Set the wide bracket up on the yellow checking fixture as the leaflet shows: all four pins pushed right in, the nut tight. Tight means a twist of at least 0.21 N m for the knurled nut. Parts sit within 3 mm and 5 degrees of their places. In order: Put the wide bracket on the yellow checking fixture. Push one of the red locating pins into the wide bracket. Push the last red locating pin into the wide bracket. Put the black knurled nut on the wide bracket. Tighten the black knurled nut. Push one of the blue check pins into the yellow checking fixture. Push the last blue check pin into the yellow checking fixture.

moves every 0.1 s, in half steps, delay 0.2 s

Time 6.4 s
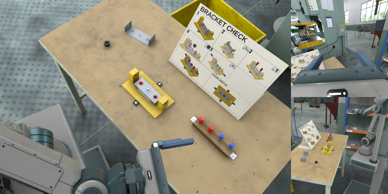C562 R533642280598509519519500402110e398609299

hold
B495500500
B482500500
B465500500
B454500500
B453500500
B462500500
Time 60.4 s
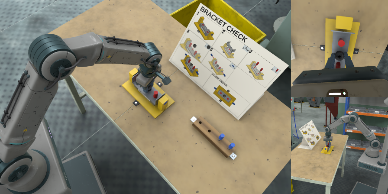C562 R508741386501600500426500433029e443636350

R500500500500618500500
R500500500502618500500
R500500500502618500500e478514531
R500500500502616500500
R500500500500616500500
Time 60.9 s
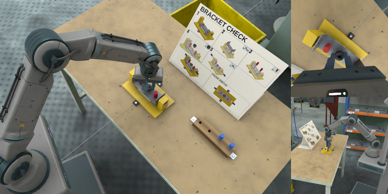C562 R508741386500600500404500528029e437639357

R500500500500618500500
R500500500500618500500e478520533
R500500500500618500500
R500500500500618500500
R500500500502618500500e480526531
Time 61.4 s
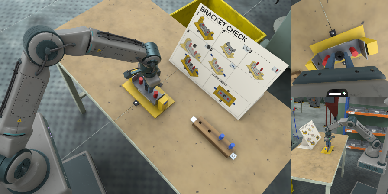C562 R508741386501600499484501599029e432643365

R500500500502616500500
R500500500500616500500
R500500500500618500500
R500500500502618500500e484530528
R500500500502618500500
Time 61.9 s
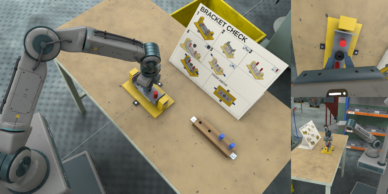C562 R508741386500600500576500565029e427650372

R500500500500618500500
R500500500500618500500
R500500500500616500500e485532524
R500500500500616500500
R500500500500618500500
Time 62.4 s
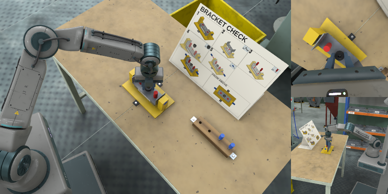C562 R508741387500600500595500470029e424657378

R500500500500618500500e490530517
R500500500500618500500
R500500500500618500500e492532517
R500498500500604500500e492534517
R500498500500562500500
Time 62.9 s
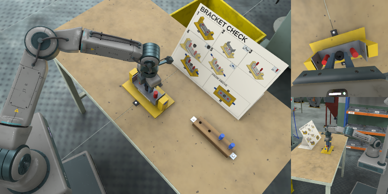C562 R508741387500600500524500403029e422665383

R500498500500524500500
hold
hold
R500498500500498500511
hold
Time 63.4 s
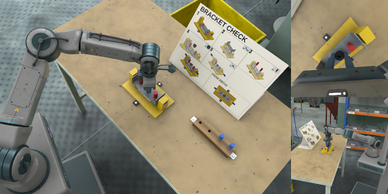C562 R508741387500600500506500400030e421668384

hold
R500502500500468500500
R500502500500424500500
R500500498500392500500e506476487
R500498498500384500500
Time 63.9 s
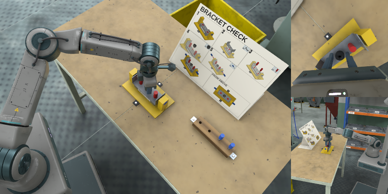C562 R508741387500600500529500404040e421666383

R500500500500382500500
R500498500500382500500e508470483
R500500500500382500500
R500500500500384500500
R500500500500384500500e511470480
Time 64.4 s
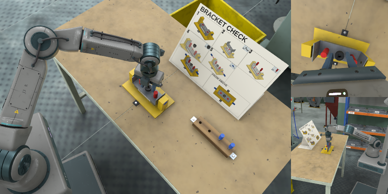C562 R508741387500600500597500475040e423659379

R500498498500382500500
R498500500500382500500
R500498500500382500500e513472476
R500500498500382500500
R500500500500382500500
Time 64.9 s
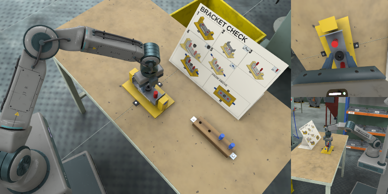C562 R508741386500600500565500576040e427651373

R500500500500384500500e515476474
R500498500500384500500
R500500500500382500500
R500498500500382500500e518476471
R500500498500382500500
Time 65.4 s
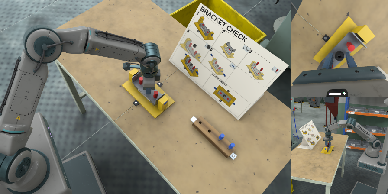C562 R508741387500600500469500595040e431644366

R500500500500384500500
R500500500500384500500
R502498500500382498500e517484474
R500500500500382498500
R498500500500382500500
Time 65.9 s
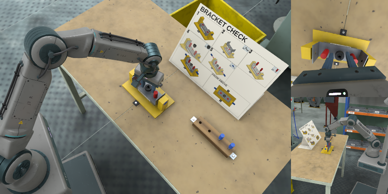C562 R508741386500600500406500533040e436640359

R500500500500384500500
R502498500500384500500e519490473
R500500500500384500500
R500500500500382500500
R500498500500382500500
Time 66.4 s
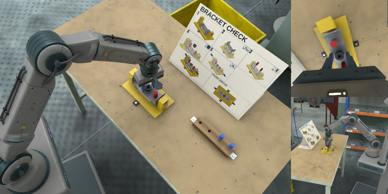C562 R508742386500600500423500437040e441637352

R500498498500382498500
R500500500500384500500e519494475
R500500500500384500500
R500500500500416500500
R500500498500460500500
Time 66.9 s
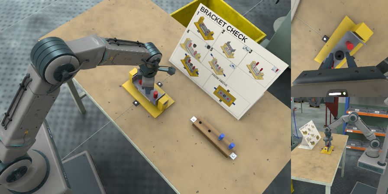C562 R508742387500600500523500403040e447635344

hold
hold
hold
R500500500500500500460
hold
hold
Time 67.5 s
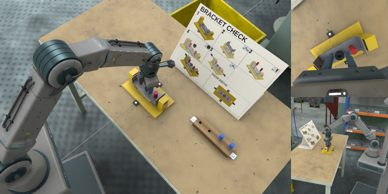C562 R508742386500600500531500405029e448635343

hold
R500500500500514500500
R500500500500554500500
R500500500500594500500
R500500500500614500500e476506532
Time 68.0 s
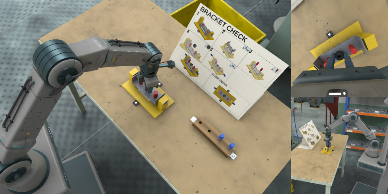C562 R508742386500600500517500401029e447635344

R500500500500618500500
R500500500500618500500
R500500500500616500500
R500500500500616500500e476510532
R500500500500618500500
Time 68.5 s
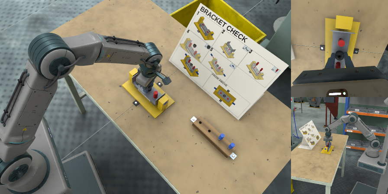C562 R508742386500600500426500433029e442636351

R500500500500618500500
R500500500500618500500
R500500500500616500500e476516534
R500500500500616500500
R500500500500618500500
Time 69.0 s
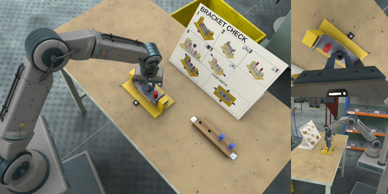C562 R508741386500600500407500538029e436639358

R500500500500618500500
R500500500500618500500e478522533
R500500500500618500500
R500500500500618500500
R500500500500616500500e480526531
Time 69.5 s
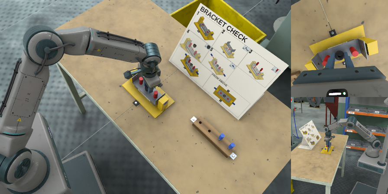C562 R508741386500600500474500597029e431644366

R500500500500616500500
R500500500500618500500
R500500500500618500500e484530528
R500500500500618500500
R500500500500618500500
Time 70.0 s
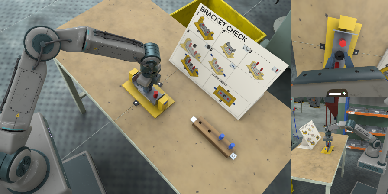C562 R508741386500600500569500573029e427651373

R500500500500618500500e487532524
R500500502500616500500
R500500502500616500500
R500500502500618500500e489532520
R500500502500618500500
